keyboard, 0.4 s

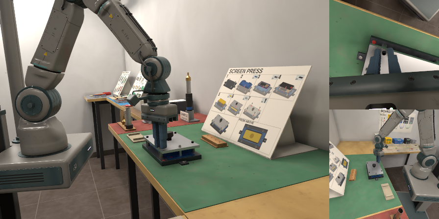R -25 225 769, 0 100 0, -70 0 72, 13. Base. Camera 283, -1 16 99, 100 6 0

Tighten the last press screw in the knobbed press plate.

> r1 q50
